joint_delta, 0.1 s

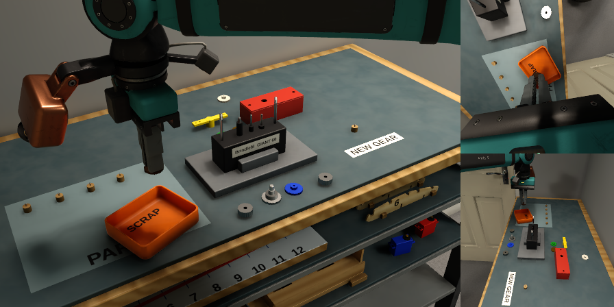R joints -50 18 74 0 87 -43, 568 597 123, 0 -1 -100, -100 -4 0, 7. Camera 6 755 520, 74 -36 -56, -45 -89 -2

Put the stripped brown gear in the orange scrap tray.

R493506541502452507493
